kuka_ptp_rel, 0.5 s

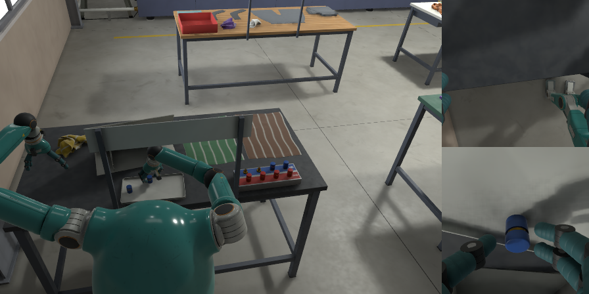R joints 80 12 -58 67 54 -77 -58, 554 118 42, 31 23 -92, -57 82 1, 37, tips 0 -28 145, 12 27 146, -12 26 147. L joints 12 111 9 100 -69 91 -74, 373 485 266, 13 0 -99, 0 -100 0, 126, tips 0 75 145, 12 -74 147, -12 -74 147. Torso joints 481. Base. Camera -686 -185 1214, 78 -2 -62, -1 -100 3

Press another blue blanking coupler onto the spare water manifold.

R: PTP_REL {A1 -0.28, A2 -0.62, A3 -0.29, A4 -1.36, A5 -0.28, A6 0.96, A7 -0.53}
R: GRIP(35.9)
R: SET_thumb({thumb_x 0.0, thumb_y 2.5, thumb_z 0.0})
R: SET_index({index_x 0.0, index_y -2.0, index_z 0.0})
R: SET_middle({middle_x 0.0, middle_y -2.5, middle_z 0.0})
L: PTP_REL {A1 -0.04, A2 0.10, A3 -0.04, A4 0.00, A5 0.08, A6 -0.09, A7 -0.02}
